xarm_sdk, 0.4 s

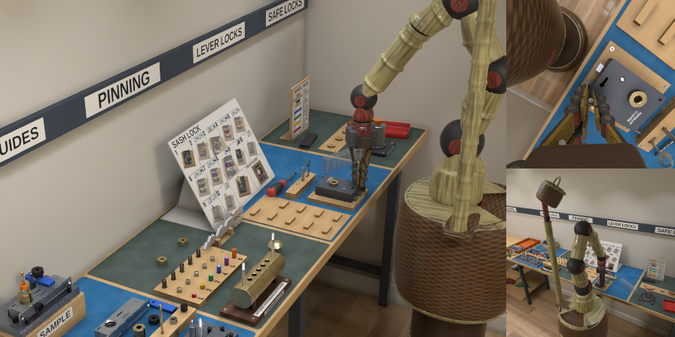R 337 20 65, 0 0 -100, 80 59 0, 7. Base. Camera -401 2091 1137, 43 -79 -43, -88 -48 0
arm.set_servo_cartesian([336.6, 20.1, 64.6, -179.9, -0.1, 126.5])
arm.set_gripper_position(46)
base.move(0.0, 0.0, 0.0)

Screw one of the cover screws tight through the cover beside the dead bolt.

arm.set_servo_cartesian([342.7, 21.1, 64.2, -179.8, 0.1, 69.9])
arm.set_gripper_position(2)
base.move(0.0, 0.2, 0.0)
